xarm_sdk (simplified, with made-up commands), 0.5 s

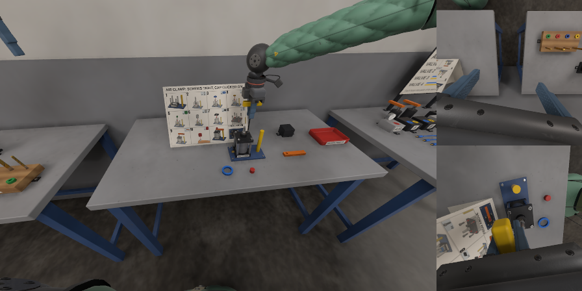R 721 -68 203, 0 0 -100, -97 -26 0, 17. L 546 656 448, 0 0 -100, 0 100 0, 110. Base. Camera 144 13 508, 76 8 -65, 10 -99 0
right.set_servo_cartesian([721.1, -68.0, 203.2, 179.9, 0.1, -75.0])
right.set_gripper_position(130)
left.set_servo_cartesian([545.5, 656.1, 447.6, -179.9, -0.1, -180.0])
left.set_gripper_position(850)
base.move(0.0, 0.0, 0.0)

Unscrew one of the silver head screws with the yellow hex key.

right.set_servo_cartesian([721.1, -68.2, 195.8, 179.9, 0.1, -81.0])
right.set_gripper_position(0)
left.set_servo_cartesian([545.8, 655.6, 447.8, -180.0, -0.1, -180.0])
